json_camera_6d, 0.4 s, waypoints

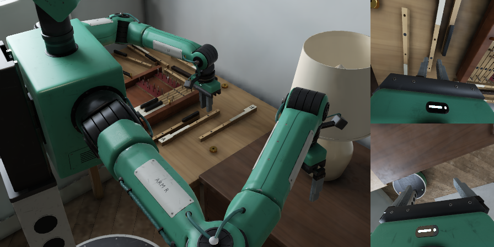R 259 130 1063, 5 79 61, 49 51 -71, 110. L 78 -63 1685, 5 79 61, -63 -45 63, 22. Base. Camera 1824, -5 -79 -61
{"right": {"position": [0.259, 0.130, 1.063], "rotation": [0.870, -0.335, 0.361, 0.490, 0.513, -0.705], "gripper": 0.110}, "left": {"position": [0.078, -0.063, 1.685], "rotation": [-0.773, 0.419, -0.476, -0.632, -0.445, 0.634], "gripper": 0.022}, "base": [0.000, 0.000, 0.000]}

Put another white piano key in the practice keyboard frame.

{"right": {"position": [0.259, 0.130, 1.063], "rotation": [0.870, -0.334, 0.361, 0.490, 0.513, -0.705], "gripper": 0.110}, "left": {"position": [0.080, -0.029, 1.710], "rotation": [-0.773, 0.419, -0.476, -0.632, -0.446, 0.634], "gripper": 0.022}, "base": [0.000, 0.000, 0.000]}
